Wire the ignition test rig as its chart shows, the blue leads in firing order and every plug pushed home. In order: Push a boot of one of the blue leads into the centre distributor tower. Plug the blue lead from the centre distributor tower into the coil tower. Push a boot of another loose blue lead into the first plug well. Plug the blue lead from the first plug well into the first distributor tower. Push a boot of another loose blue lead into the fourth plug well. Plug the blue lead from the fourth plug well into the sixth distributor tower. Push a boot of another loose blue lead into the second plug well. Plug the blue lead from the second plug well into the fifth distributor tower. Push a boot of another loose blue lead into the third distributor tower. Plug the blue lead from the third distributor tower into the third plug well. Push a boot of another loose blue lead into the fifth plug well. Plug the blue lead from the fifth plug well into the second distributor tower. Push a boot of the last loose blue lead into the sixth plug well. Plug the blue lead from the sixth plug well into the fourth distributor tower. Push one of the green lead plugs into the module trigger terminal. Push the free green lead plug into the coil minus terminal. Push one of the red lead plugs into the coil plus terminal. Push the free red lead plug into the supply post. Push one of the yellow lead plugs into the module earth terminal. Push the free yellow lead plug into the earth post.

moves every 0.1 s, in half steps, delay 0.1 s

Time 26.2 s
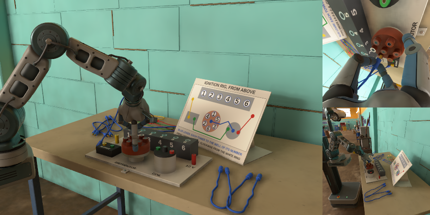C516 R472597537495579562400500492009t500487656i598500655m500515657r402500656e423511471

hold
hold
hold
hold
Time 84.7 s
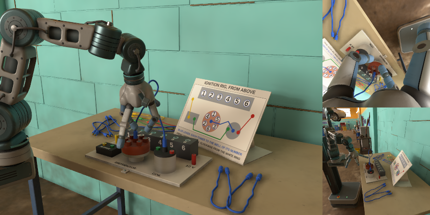C516 R476578488506598520412496547024t500478657i624500638m500522657r376500638e404500464

R386492568477534512500
R391492577479536512500
R396494586483536510500
R404496592487536507500e478500500
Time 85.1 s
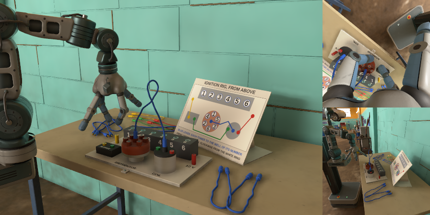C516 R453577503502600505427498569024t500478657i624500638m500522657r376500638e389498468

R411498599491534505500e500502502
R419500604494534503500
R430502613498536504500
R437502618500538502500
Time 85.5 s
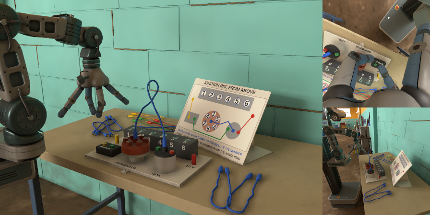C516 R436576525501600500448501585024t500478657i624500638m500522657r376500638e390498470

R453504622500538502500
R470508628500540502500
R499514629502542502500
R525518625502544500500
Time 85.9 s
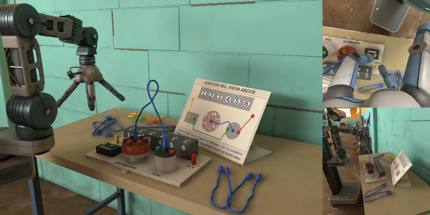C516 R430578551500600499476501597024t500478657i624500638m500522657r376500638e399498488

R550520616502542500500
R569522610502538500500
R582524601502536498500
R586524596502536498500
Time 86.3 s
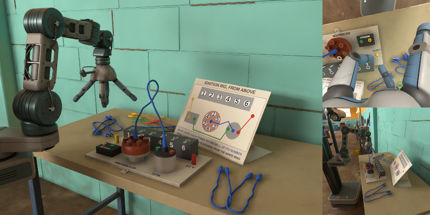C516 R443582574499600499505501600024t500478657i624500638m500522657r376500638e409501514

R580522585502534498500
R571520574502528498500
R551514554502520496500
R533510534502512496500e521524532
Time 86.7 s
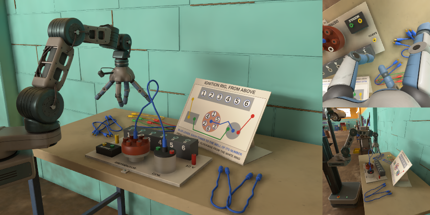C516 R457586590499600499525501597024t500478657i624500638m500522657r376500638e419509531

R516504516502506498500
hold
hold
hold
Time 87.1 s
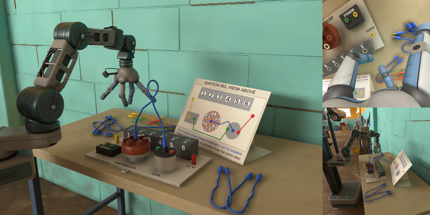C516 R459587592499600500528500596024t500478657i624500638m500522657r376500638e420511533

hold
B501500501
B509500507
B524500517
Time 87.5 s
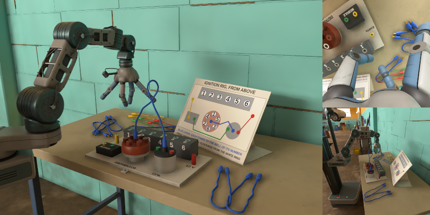C516 R459586593500600500527500596024t500478657i624500638m500522657r376500638e421511534

B539501528
R501504506 B547502534
B548502534
B542501528
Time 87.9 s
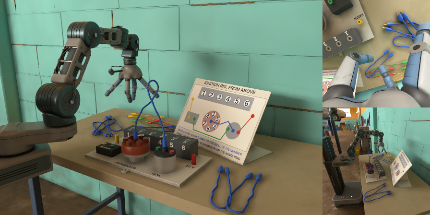C516 R462587618500600500518500598024t500478657i624500638m500522657r376500638e430511554

B529501519
R500498496 B513500508
hold
hold
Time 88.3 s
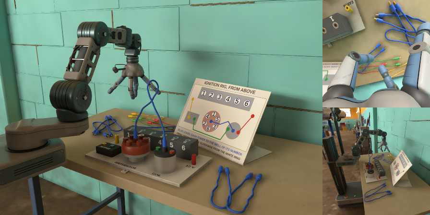C516 R463586626500600500514500599024t500478657i624500638m500522657r376500638e433511562

hold
hold
R500500500
hold
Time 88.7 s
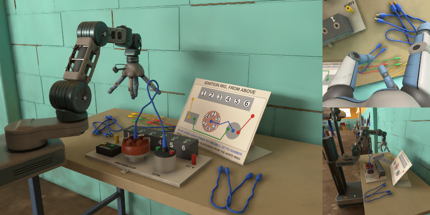C516 R464587626500600500515500599024t500478657i624500638m500522657r376500638e433511562

hold
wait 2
R500514500
R502532502
R504556502
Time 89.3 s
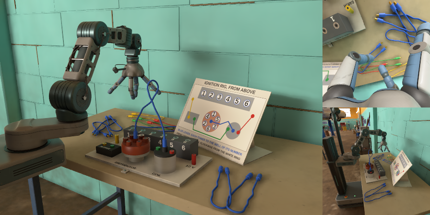C516 R464589626500600500515500599024t500478657i624500638m500522657r376500638e433511563

R506576505
R506584505
R506582505
R504564502500502498500
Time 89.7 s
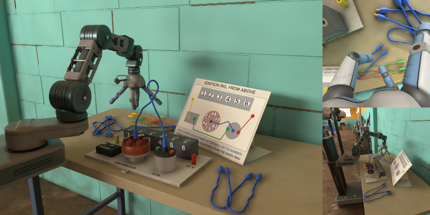C516 R465602627499600500515500599024t500478657i624500638m500522657r376500638e435515566

R502542500
R500520500
hold
hold
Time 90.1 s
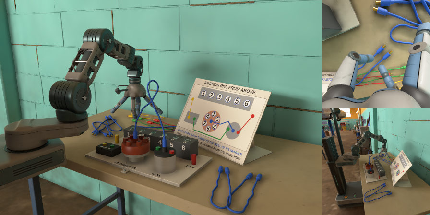C516 R465613628500600500516500599024t500478657i624500638m500522657r376500638e436518569

hold
hold
R494510499
R488524499
R480542500502498500500
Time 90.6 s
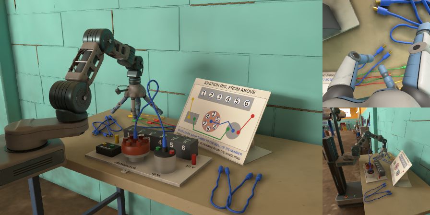C516 R464614627500600500516500599024t500478657i624500638m500522657r376500638e436518569

R476556497
R480554498500498500500
R488544499
R494534499
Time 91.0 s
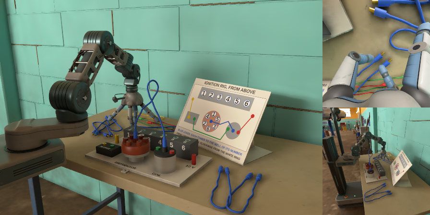C516 R460625627500600500514500599024t500478657i624500638m500522657r376500638e436521572

R498524500
R500514504
R501506508
R501502506
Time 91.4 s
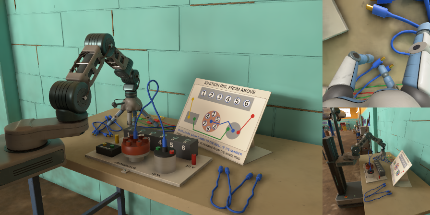C516 R460629628500600500514500599024t500478657i624500638m500522657r376500638e436523574

hold
hold
hold
R500500500
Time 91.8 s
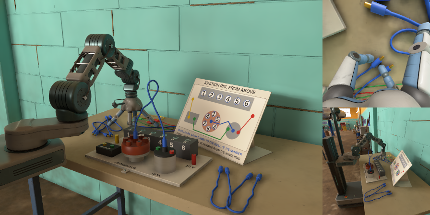C516 R460629628500600500514500599024t500478657i624500638m500521657r376500638e436523574

hold
hold
Rt500504500m500495500
hold
Rm500495500
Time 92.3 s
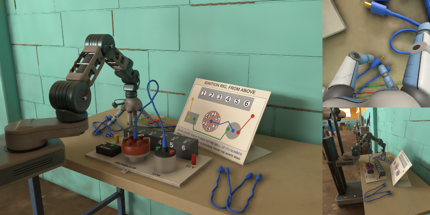C516 R460629628500600500514500599019t500481657i624500638m500519657r376500638e436523574

Rt500504500m500495500
Rt500504500m500495500
Rt500504500m500495500
Rt500501499m500497498
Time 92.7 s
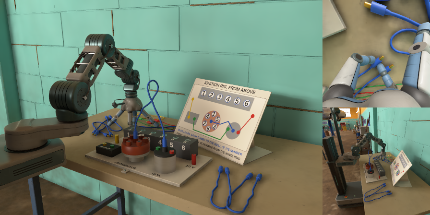C516 R460629628500600500514500599012t500484658i624500638m500515658r376500638e436523574

Rt500504497i498500501m500492495r502500502
Rt500507496i495500505m500487492r506500505
Rt500508496i493500506m500487493r507500506
R500494500i493500505r507500506
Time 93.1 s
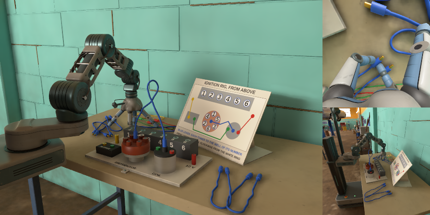C516 R460629628500600500514500599010t500484657i620500642m500514657r381500642e436523574

R500482500i493500505r507500505
R500462500500498500500i493500505r507500505
R500440500500494500500i493500505r507500505
R497418490500486500500i493500505r507500505e490470461
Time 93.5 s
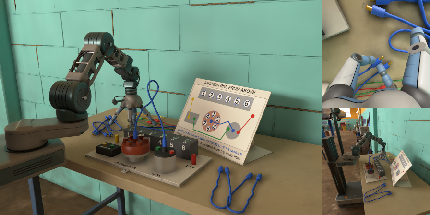C516 R460622628500600500512500599010t500484657i611500648m500514657r388500648e435519571

R491404471500474500500t500508496i493500505r507500505
R482416438500460500500i493500504
R470454404500448500500
R462486381500440500500r499500499
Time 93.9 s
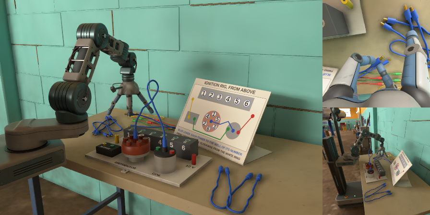C516 R456606616501600501485499599010t500484657i603500653m500514657r395500653e431509555

R461498373500436500500i496500502r497500498
R461500373500436500500i496500502
R461500373498436500500i496500502r501500500
R466510386498444498500
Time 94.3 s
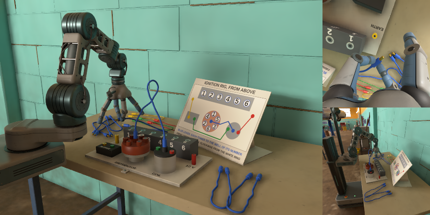C516 R448606589501600503441499581010t500484657i600500655m500514657r393500651e425501531

R471530410498456498500
R482544444498472500500i498500501r505500502
R493542475500488500500r506500503
R499530494
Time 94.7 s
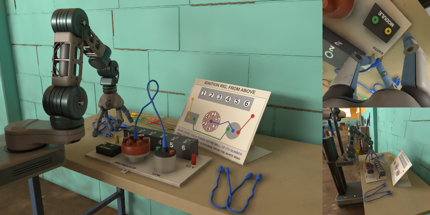C516 R444613576502600503425500566010t500484657i598500656m500514657r398500653e423500524

R498514500r505500502
hold
hold
hold
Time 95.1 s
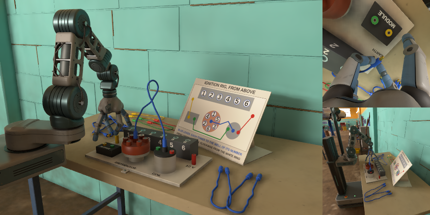C516 R444615576502600503425500566010t500484657i597500656m500514657r403500655e424500525

hold
R498508500t500513493i502500499m500481489r498500499
R496514500498500500500t500518490m500474483
R496516498i501500499r499500500
R496516496t500517490m500473483
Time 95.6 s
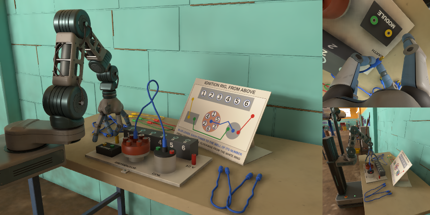C516 R443617576502600502425500566009t500485656i599500655m500513657r402500655e424501527

R496518496i499500500r501500501
R498522496
R500522500
R504520504
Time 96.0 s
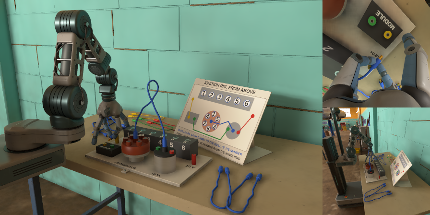C516 R442620575502600502425500566009t500486655i598500655m500514657r402500656e424502529

R504514504m500472481
hold
hold
hold
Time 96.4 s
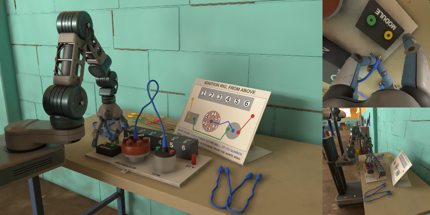C516 R442622575502600502425500566009t500486655i598500655m500514657r402500656e425502530

R500490498500500500500
R495472493500498500500
R495442493500496500500
R500414498500492502500
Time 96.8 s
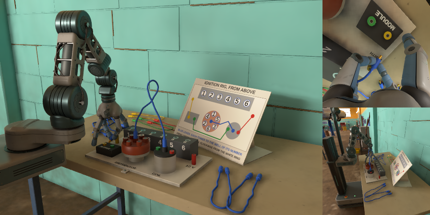C516 R442618574502600502424500565009t500486655i598500655m500514657r402500656e423500524

R512394503504480502500
R525392507510464505500
R545418511524444504500
R565452515536426502500
